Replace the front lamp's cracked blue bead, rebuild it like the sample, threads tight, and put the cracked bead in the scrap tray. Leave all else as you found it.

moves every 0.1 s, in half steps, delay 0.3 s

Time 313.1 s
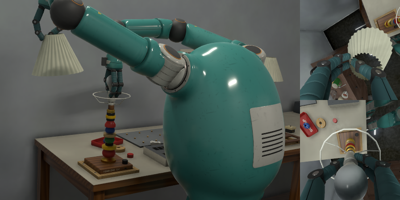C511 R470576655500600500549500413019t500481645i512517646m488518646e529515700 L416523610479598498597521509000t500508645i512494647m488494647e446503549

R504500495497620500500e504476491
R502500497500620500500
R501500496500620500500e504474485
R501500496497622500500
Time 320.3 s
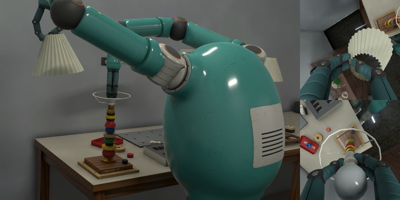C511 R470576655500600500507500400019t500481645i512517646m488517646e530514699 L416523610479598498597521509000t500508645i512494647m488493647e446503549

R501500496500620500500
R501500496499620502500
R501500496497622500500e505476486 Lt500493497i500507497m500505498
R500500497497620500500
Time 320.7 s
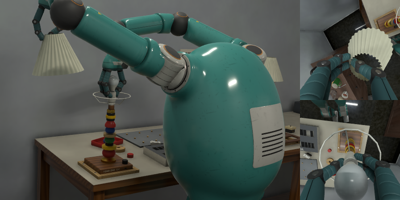C511 R470576654500600500427500432019t500481645i512517646m488518646e530509697 L416523610479598498597521509000t500508645i512494647m488493647e446503549

R498500496500620500500e503474480
R498500496500622500500
R498500496498620499500e505472476
R500500497497620500500
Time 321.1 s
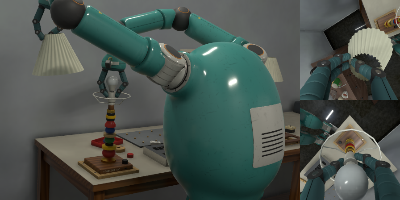C511 R470576654500600500401500515019t500481645i512517646m488518646e532504694 L417523610479598498597521509000t500508645i512494647m488493647e446502549

R500500497499620502500
R498500499500620500500e504472471
R500500500500618500500
R500500500500608500500
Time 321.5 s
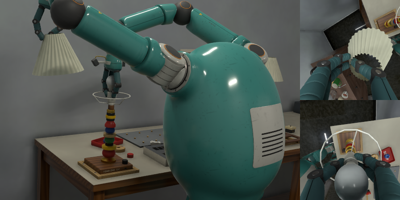C511 R470576654500600500460500592019t500481645i512517646m488518646e532498690 L417523610479598498597521509000t500508645i512494647m488493647e446502549

R500500500500592500500t500518493i500486495m500486495e506478472
R500500500499560502500t500506498i500495499m500495499
R503500500500526500500t500499500i500501500m500501500
R503500500498508499500t500498500i500502500m500502500
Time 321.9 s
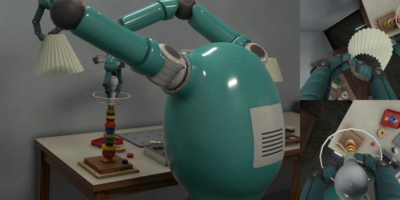C511 R469576654500600500541500591019t500481645i512517646m488518646e533493684 L416523610479598498597521509000t500508645i512494647m488493647e446503549

Rt500497500i500503500m500503500
Rt500497500i500504500m500504500
R500500500t500494500i500507500m500506500
Rt500496500i500507500
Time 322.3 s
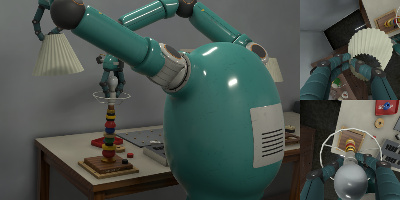C511 R469576654500600500559500581024t500479645i512519647m488520646e534491681 L416523610479598498597521509000t500508645i512494647m488493647e446502549

Ri500504500
R500500500500492500500i500501500
R500500500502452501500
R501500498502410501500e497518525
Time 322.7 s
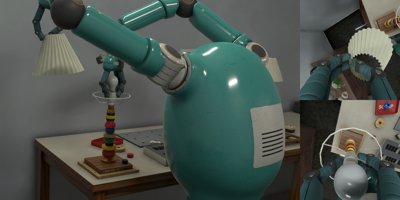C511 R470576654500600500558500581035t500474645i512526647m488525646e534491681 L417523610479598498597521509000t500508645i512494647m488493647e446502549

R501500498500390500500
R501500498500384500500e494526528
R500500500500384500500
R500500500501384498500e493526520
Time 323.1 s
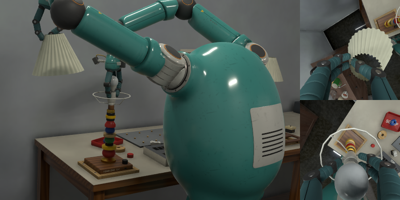C511 R470576654500600500527500596036t500473645i512526647m488526646e533493684 L417523610479598498597521509000t500508645i512494647m488493647e446503549

R500502500501386498500
R501500498500386500500e496522519
R502498501500384500500
R502500501502384501500
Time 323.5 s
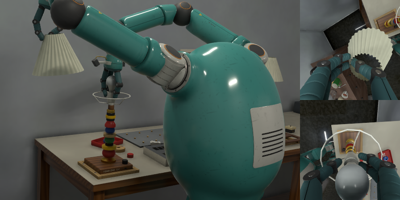C511 R470576654500600500445500583036t500473645i512526647m488526646e532499690 L417523610479598498597521509000t500508645i512494647m488493647e446502549

R502500501502386501500e496522515
R502500501500386500500
R500500500501384498500e497522510
R499502502501384498500
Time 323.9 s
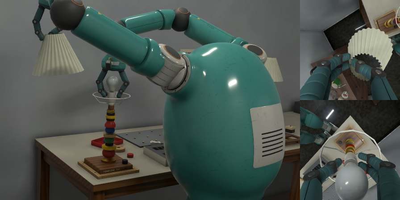C511 R470576654500600500400500502036t500473645i512526647m488526646e531504695 L417523610479598498597521509000t500508645i512494647m488493647e445503549

R500500500500386500500
R500500500500386500500e497520510
R499498502502386501500
R499500502503384500500e496516505
